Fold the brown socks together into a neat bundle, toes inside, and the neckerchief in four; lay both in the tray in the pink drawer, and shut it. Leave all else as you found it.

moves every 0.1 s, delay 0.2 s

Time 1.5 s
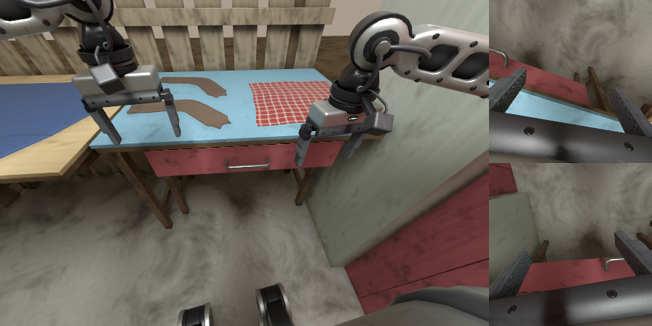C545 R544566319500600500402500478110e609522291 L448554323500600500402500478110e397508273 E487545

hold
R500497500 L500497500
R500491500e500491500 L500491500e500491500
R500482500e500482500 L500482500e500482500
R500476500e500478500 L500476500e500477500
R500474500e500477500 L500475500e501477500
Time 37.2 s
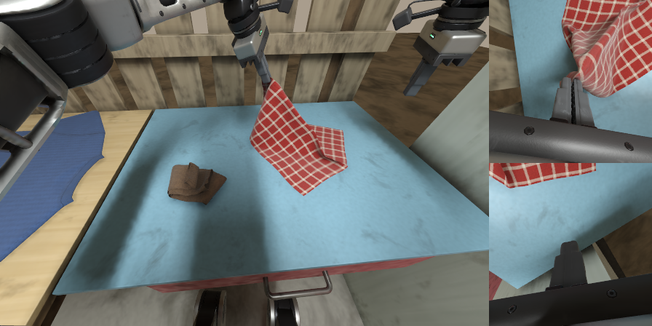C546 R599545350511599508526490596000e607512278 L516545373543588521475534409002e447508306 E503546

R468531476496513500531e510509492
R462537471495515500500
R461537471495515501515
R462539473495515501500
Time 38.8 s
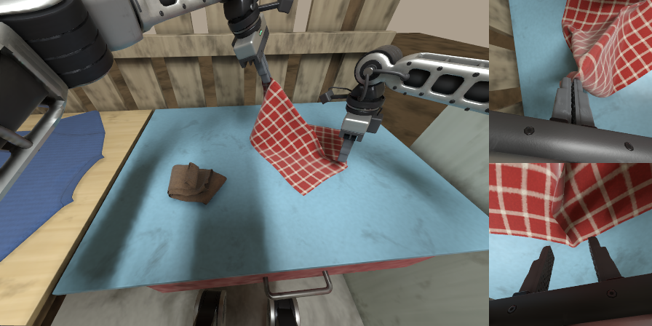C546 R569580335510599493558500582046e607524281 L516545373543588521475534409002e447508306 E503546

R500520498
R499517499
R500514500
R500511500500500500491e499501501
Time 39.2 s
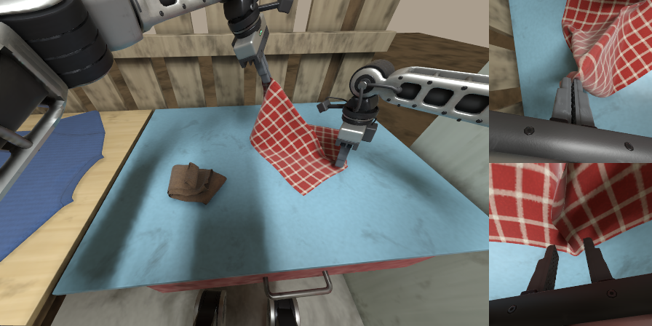C546 R569587334510599493557500582034e607527281 L516545373543588521475534409002e447508306 E503546

R501506501
R501504501500500500490
R501504502500500500490
R502504501500500500494
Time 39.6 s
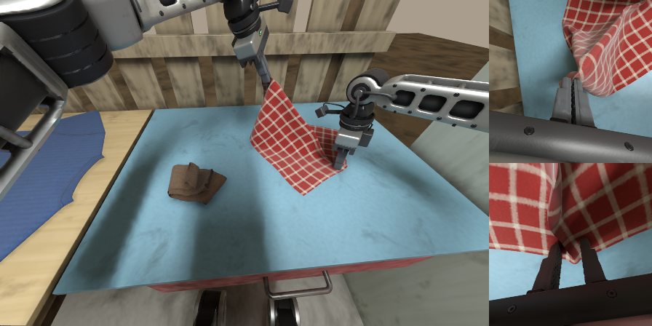C546 R569590335510599493558500582015e607527282 L516544373543588521475534409002e448509306 E503546

R502504501
R502504502500500499495
R502504502
R502504501
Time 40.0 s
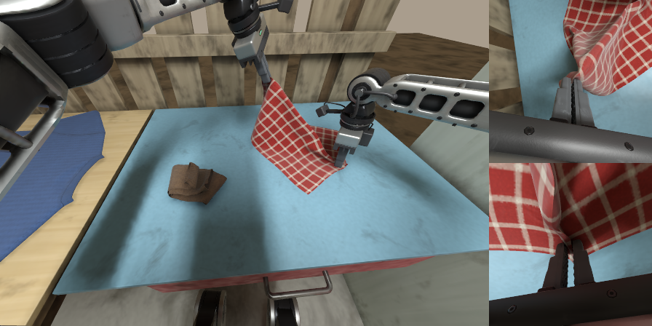C546 R569590335509599494558500582003e607527281 L516544373543588521475534409002e448508306 E503546

R502504501
R503502501
R510494500500499500500
R517483499501497500500
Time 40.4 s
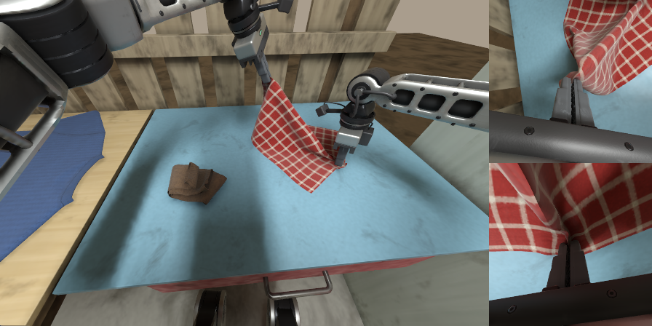C546 R570590336510599494557500582003e607527282 L516544373543588521475534409002e448508306 E503546

R521473501502495500500
R523468504502494499500
R525466507502493499500
R525465509502492500500
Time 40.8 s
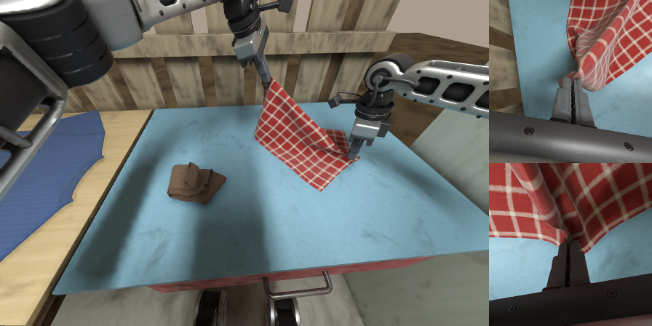C546 R577582336510599496553498585002e610525278 L516544373543588521475534409002e447508306 E503546

R524464512502491500500
R522463515502491499500
R519462517503491499500
R517462519503491499500
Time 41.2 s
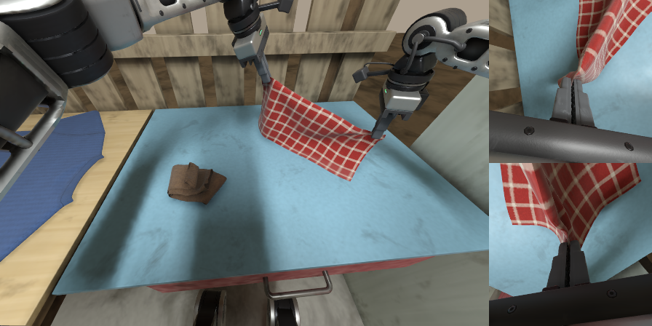C546 R588566340511599500542495591002e612520275 L516544373543588521475534409002e447508306 E503546

R517462521503491499500
R515465520503492500500
R509479512502495500500
R503493504
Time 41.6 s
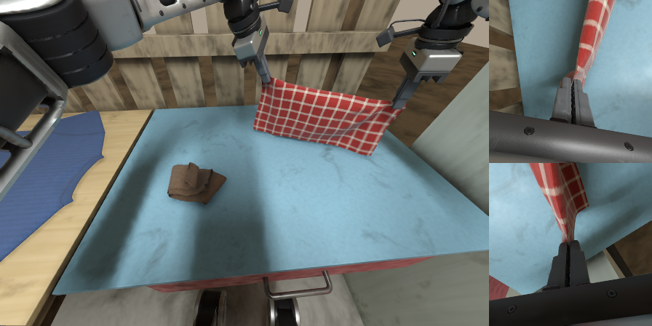C546 R595549349511599506529491595002e608514278 L516545373543588521475534409002e447508306 E503546

hold
hold
hold
hold
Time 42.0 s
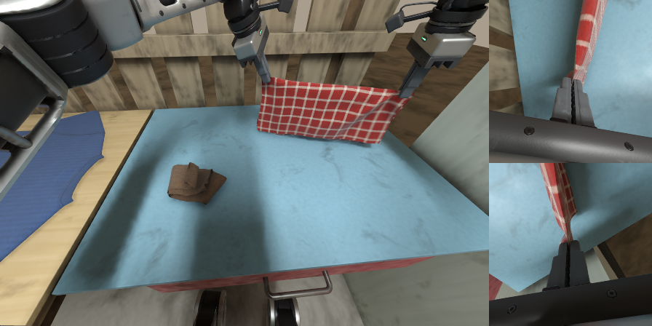C546 R597546351511599508526490596002e606512279 L516544373543588521475534409002e447508306 E503546

hold
hold
hold
hold
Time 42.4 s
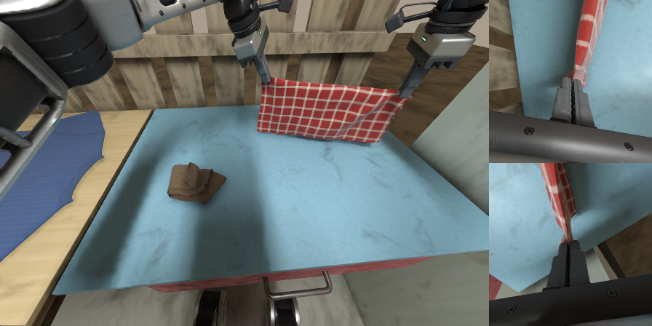C546 R597546351511599508527490596002e606512279 L516544373543588521475534409002e447508306 E503546

hold
hold
hold
R496509486 L496508486e478495499
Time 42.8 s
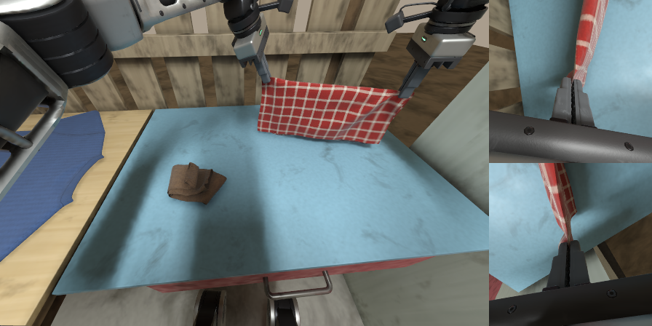C546 R597546351511599508527490596002e606512279 L516545373543588521475534409002e447508306 E503546

R492518471 L492517471e460493497
R491521464e525509473 L490519464e457494494
R491520464 L490519463
R490519462 L490519461
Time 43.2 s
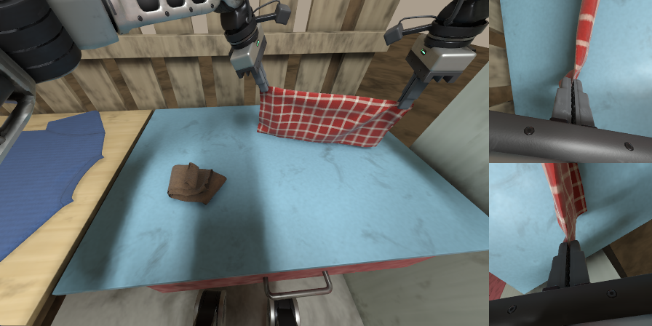C546 R595551343511599508526489596002e611514274 L513549365543588522475535410002e439507306 E503546

R489518460 L490518459
R490518461 L490518459
R490520463 L490521461
R490523465 L490525463
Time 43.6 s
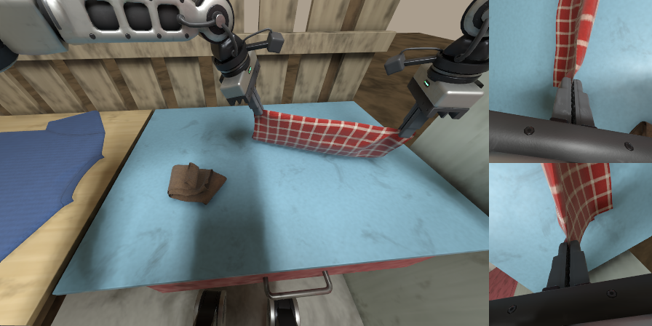C546 R590559326511599508527489596002e620518262 L509557348543588522475535410002e424505302 E503546

R491525467 L490527464e484499493
R492526467 L491528465e487500494
R492526468 L491528466e489502495
R492525471 L492527470e491504497
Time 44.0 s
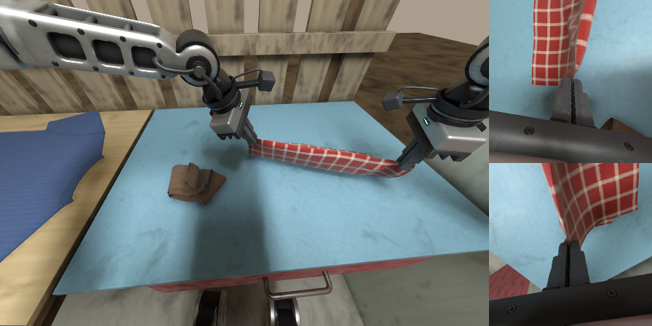C546 R586570311511599508527489596002e625523252 L505568332543588522475535410002e415505299 E503546

R493523475 L493524474e494504499
R494522478 L494522477e496505500
R495519482500500500511 L495520480500500500512e497506501
R497511489 L497512489
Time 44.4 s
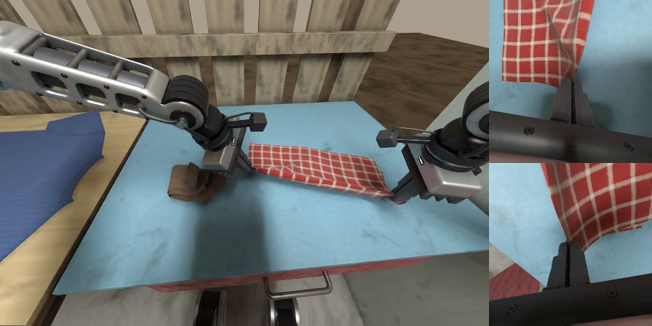C546 R583580299511599508527489596002e627527244 L501579319543588521475534409002e411506297 E503546

R499502496500500500515 L499502497500500500521
R500498500 L500498500
hold
hold
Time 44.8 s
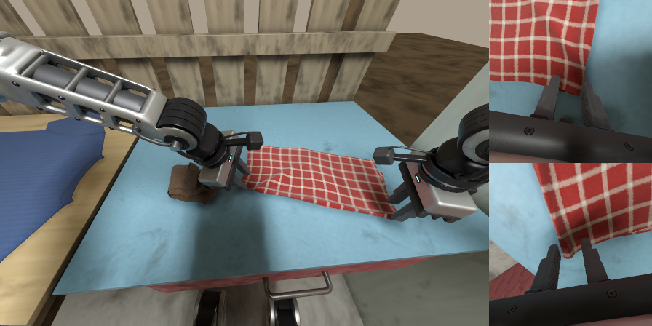C546 R582584295511599508527489596029e628529241 L500583315543588522475534410028e410508297 E503546

R500499500 L500499501
hold
hold
R494478501499502500500 L492484496499498499500
R486459505499506500503 L486470494498494499503
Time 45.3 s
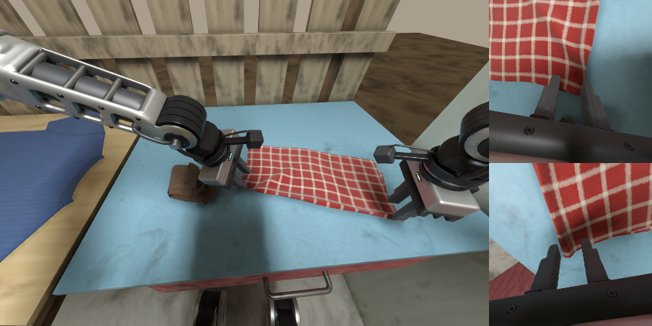C546 R582584295511599508527489596029e628528241 L500583315543588522475534409028e410507297 E503546

R472467516499516500500e487482543 L490476497496484498500
R461486529499526501506e477480559 L499489502493474497504
R454497537498532501500e468482565 L504497505492469496500e514490503
R451499537499534501503 L504497505492467496503
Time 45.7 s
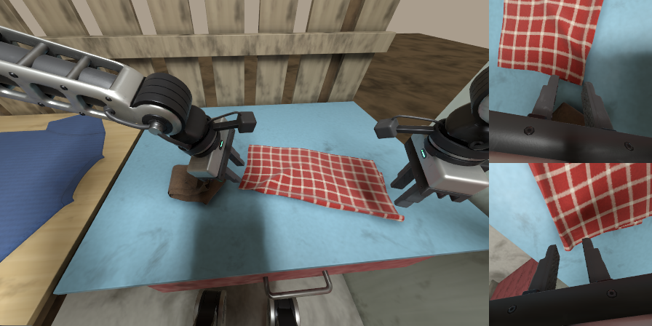C546 R575572298512599506538490592032e626524251 L496574314542588524487532406031e405504293 E503546

R450500537499534501500 L504497505492467496500
R450500538499533502504 L504498504492467496503
R450500539499533502500 L503498504492467496500
R450499539499534501503 L503498504492467496503e519492505
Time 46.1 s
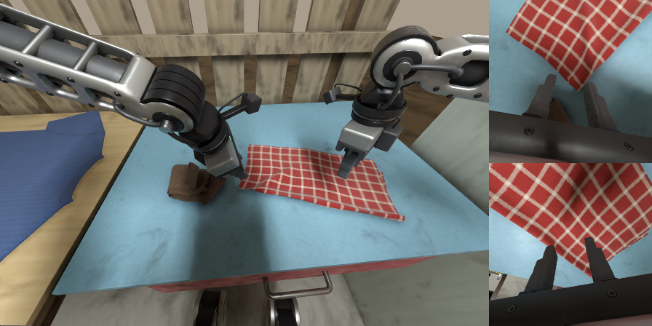C546 R554571314511599498577493563038e609517277 L498572316533589532534520408038e411500295 E503546

R450500538499534501500 L503498504492467496500e519492504
R450501538499533501503 L503498504492467496504e518494504
R451502538499533502500 L503499503492467496500
R451505536500530502500 L502503503493470496500
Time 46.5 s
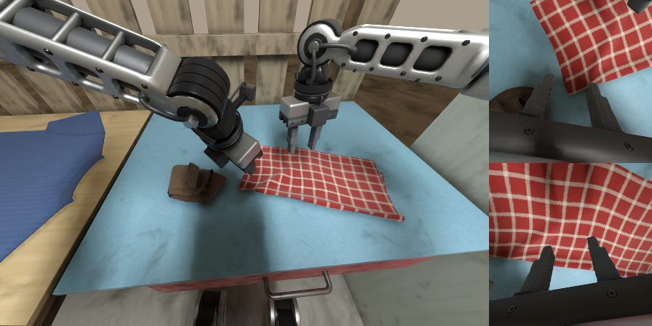C546 R532570331507599490598495518045e587517294 L499572318522591534575507434044e419497297 E503546

R455520529500520501500 L497517503496480497500
R462532519500510500500 L492527503498490499500
R478525510501504500500 L494521502
R494510504
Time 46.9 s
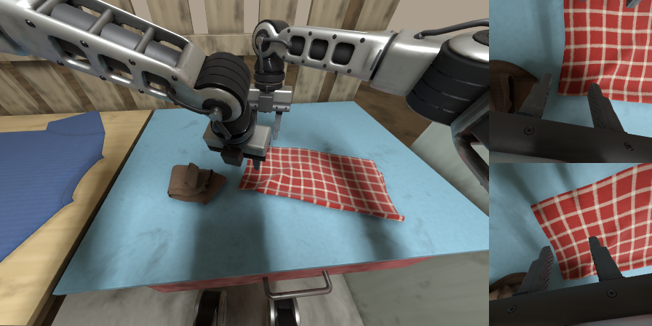C546 R511574345500599487597497477048e562520302 L499575319512594533596498471048e425498299 E503546

hold
hold
hold
R500500500
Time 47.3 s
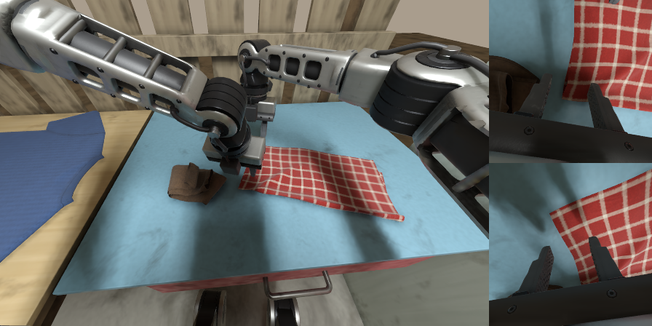C546 R506580348500599487596497474048e556524303 L498580320512594532596497473048e425500301 E503546

R501504501500499500500 L502504498500499500500
R502512502500498500500 L506512496500497500500
R503518502500497500500 L509518494500496500500
R503518502500497500500 L508519495500497500500e516506506
R502516502500497500500 L505516496500498500500
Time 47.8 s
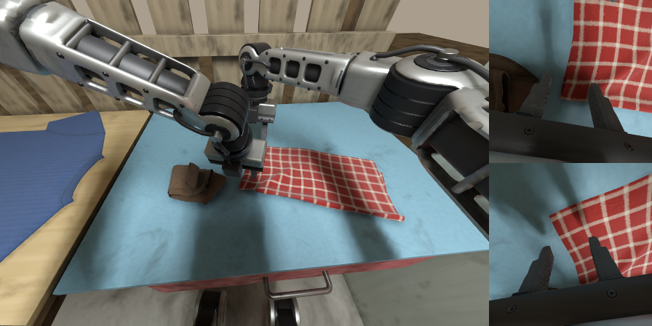C546 R506583348500599488597497475048e556525303 L499582319511594533597497475048e427501302 E503546

R500513501 L502513498
R502509500500500500488 L502509499500500500488
R505504499 L504504500
R507502499500500500488 L506502499500500500481
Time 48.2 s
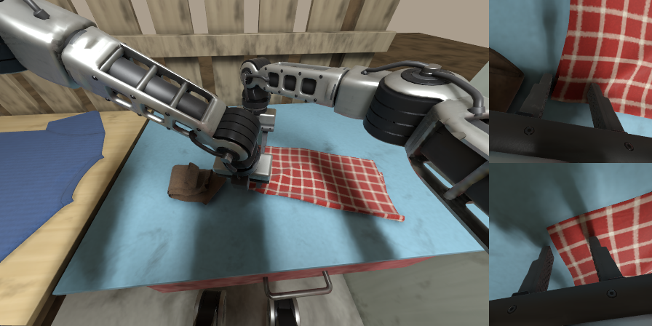C546 R507590349500599487598497479048e555529303 L502589317510594533598497479048e432504304 E503546

R507503499 L506502499
R506503499500500500490 L506502498499500500490
R507503498500501500490 L506502498499500500490
R507503498499500500493 L506503498499500500493
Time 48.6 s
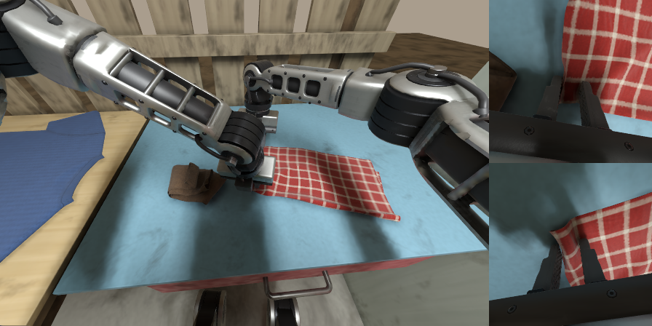C546 R509590349500599488598497479025e558529303 L504590317510594533598497479024e434505305 E503546

R508503499499500500493 L507503498500500500493
R506503499500500500495 L505503499
R504503500500500500495 L503503499
R502497500 L501496499
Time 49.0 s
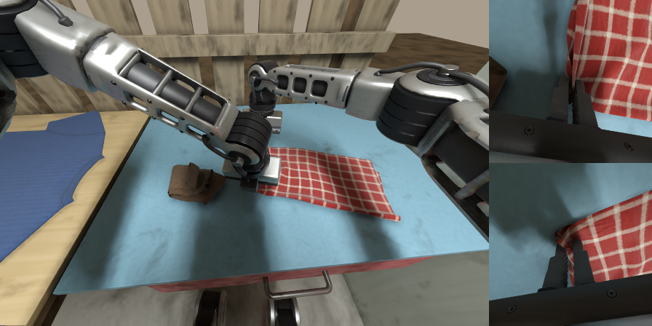C546 R512590348500599487598497479009e561528303 L507590317510594533598497479007e437505305 E503546

R501485500 L500485499
R502473501500501500500 L500474501500501501500
R505467501501503502500 L501468502500502502500e497481492
R509466502501505504500 L502465505500504504500e499480491
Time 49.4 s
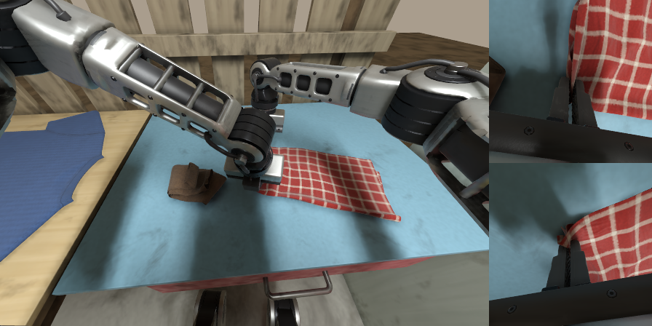C546 R512588348500599487598497479003e562527302 L507587316510594533598497479006e437504304 E503546

R513463503501506505500 L503462507501506505500e500482491
R511470503501505504500 L502470506501506504500e501487493
R506485502 L501486503
L500498501500501501500
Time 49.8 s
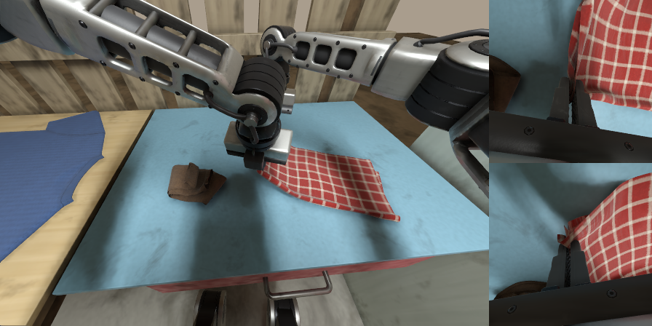C546 R516572348494599489596502473003e568520301 L508572318507594533596502473006e436496301 E503546

L500501500
hold
hold
R507479500501510503500 L498478505502509503500
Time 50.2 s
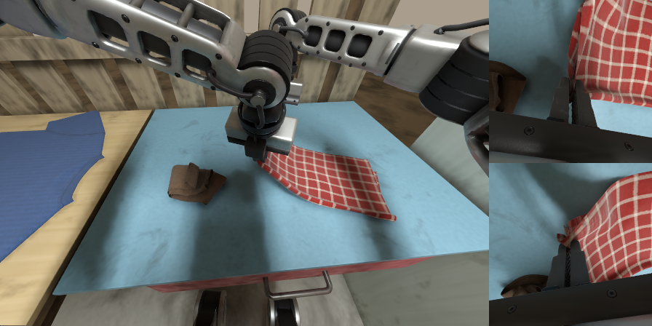C546 R518569349493599490596504471003e569518301 L508568319507594533595504470006e436494300 E503546

R515457499503520506500 L497456509503519506500
R519446498504523507500 L497447511504523506500
R518448497504524507500 L496449512504524506495
R517449497505525506500e525475482 L496449514505525506500
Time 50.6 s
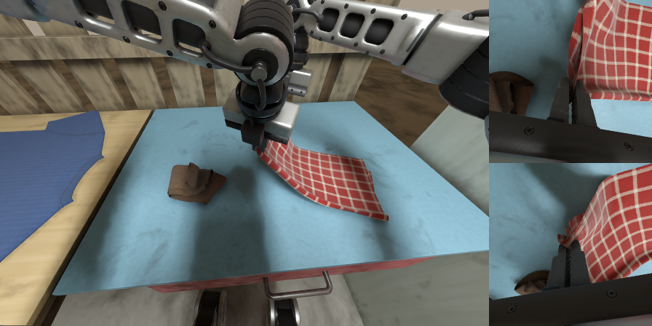C546 R521560349487599493590509457003e575514299 L508559321507593535590509457006e433491298 E503546

R517449495506526506500 L497449514506527507500
R516448494506527506500 L498449515507527506500
R516448493506527505500 L499449517507527505500
R514448493507527504500 L500448518508528505500
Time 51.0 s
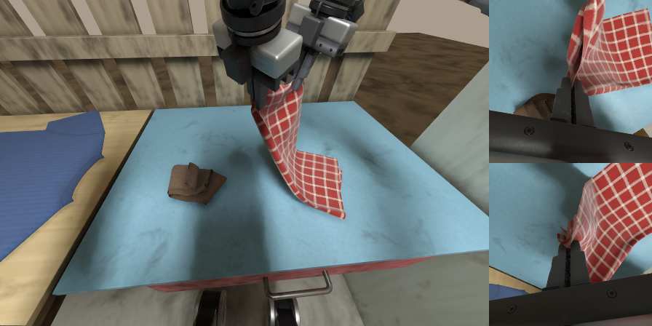C546 R528537347478597508567521429003e586504291 L506536327513592538567520428002e428487294 E503546

R513449492508527503500 L501448519508528504500
R513448491508528503500 L502448519509528503500e505493496
R512452491507526503500 L502452517508526503500
R507470494505516502500 L502470510506516502500
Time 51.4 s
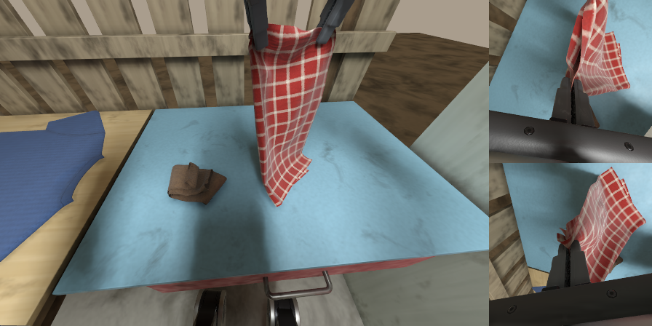C546 R535514344479594528531534411003e592494282 L506513334523588541531533411002e427486292 E503546

L501491504502506501500
R501500501500501500500
hold
R500500500
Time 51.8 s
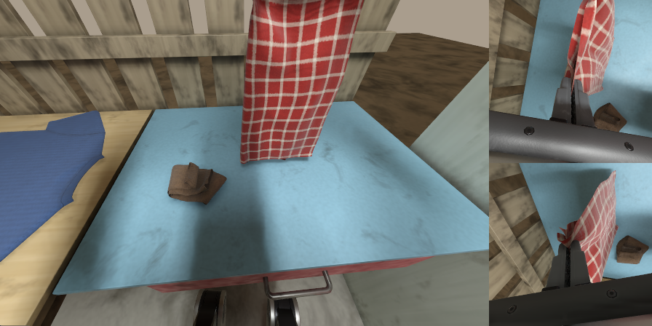C546 R538500341484590540508541409003e592487277 L507500339531586541507540409002e430484291 E503546

hold
R500501501
hold
hold
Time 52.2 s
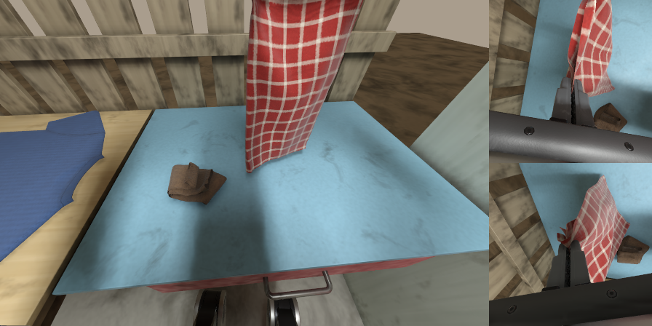C546 R538500341484590540507541409003e592487277 L507500339531586540507540409002e430484291 E503546

hold
hold
hold
hold
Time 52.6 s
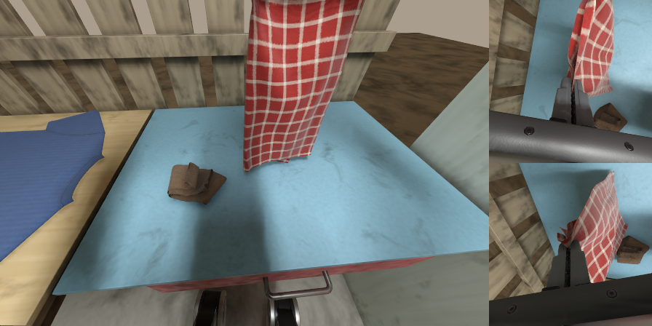C546 R538500342484590540507541409003e592487277 L507500339531586540507540409002e430484291 E503546

hold
hold
hold
hold
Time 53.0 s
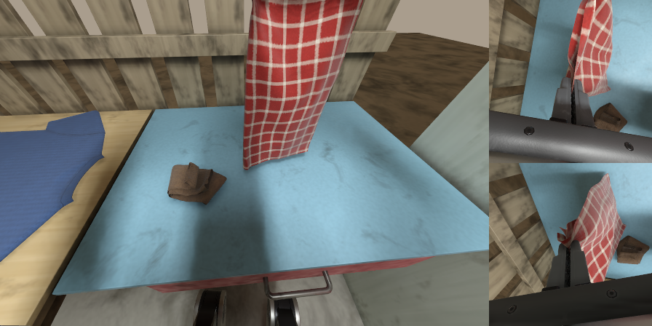C546 R538500342484590540507541409003e592487277 L507500339531586540508540409002e430484291 E503546

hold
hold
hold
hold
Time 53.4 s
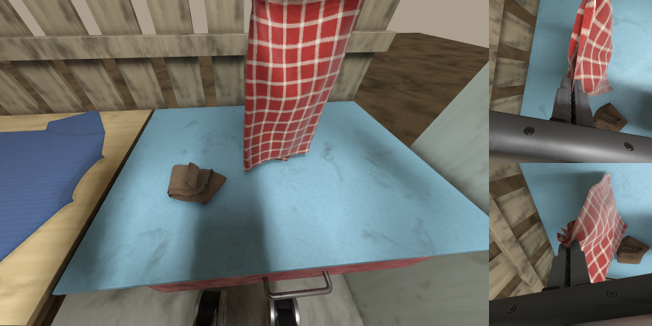C546 R538500342484590540507541409003e592487277 L507500339531586540508540409002e430484291 E503546

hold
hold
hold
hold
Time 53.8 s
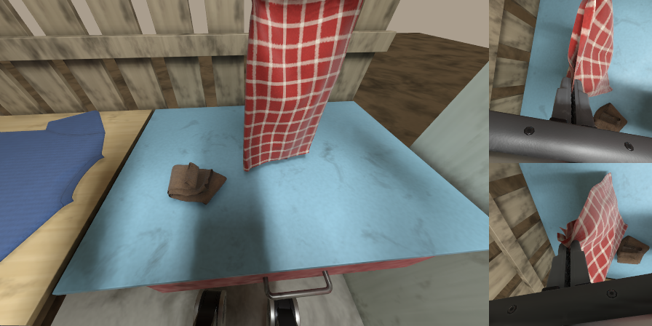C546 R538500342484590540507541409003e592487277 L507500339531586540508540409002e430484291 E503546

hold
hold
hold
R498500518502500500500 L499499518503500500500
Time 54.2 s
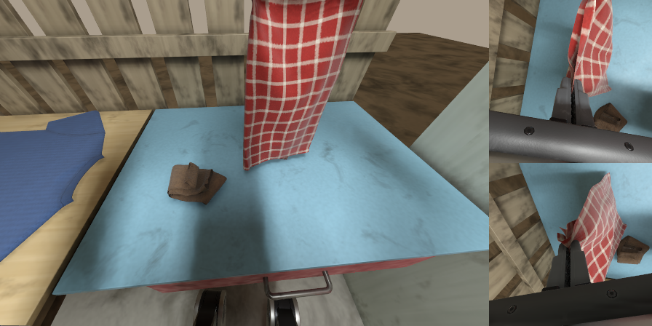C546 R538500342484590540507541409003e592487277 L507500339531586540508540409002e430484291 E503546

R497499535504500500500 L497499535505501500500
R496500543505500500500 L496500543506501500500
R496499542506500500500 L496499542506501499500
R497498540507500501500 L496498541507500499500
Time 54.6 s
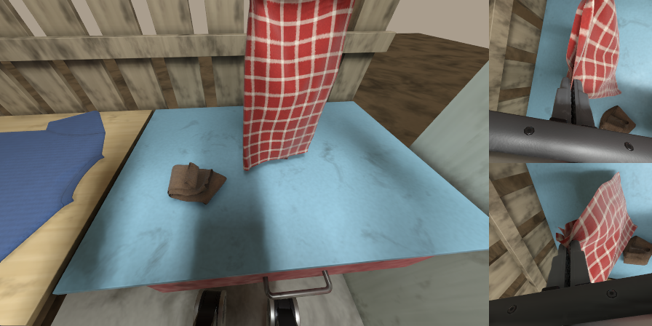C546 R537500349484589542507543410003e588488280 L506500346531585543507543410002e431485293 E503546

R496498541507500501500 L496499541507500500500
R497498542506500500500 L497498541506501500500
R497498539506500500500 L497498538506500499500
R498499524 L498499523504500499500
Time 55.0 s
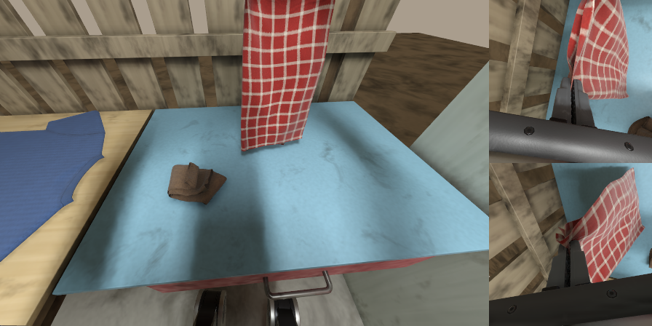C546 R536500367483585550507551414003e577489286 L505499365532580551507551414002e437488296 E503546

R499499508 L499499508
hold
hold
hold
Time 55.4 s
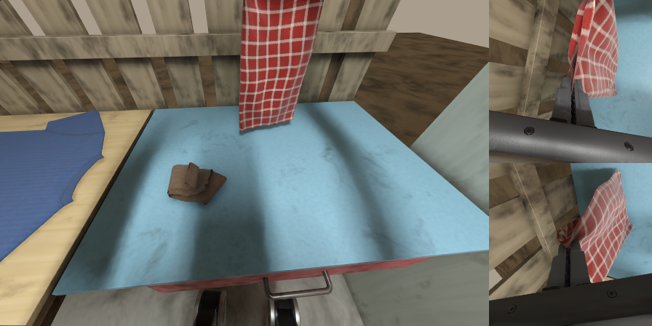C546 R535499378483583554507555417003e567490290 L504499375533577554507556417002e443490298 E503546

hold
R500499499
hold
hold
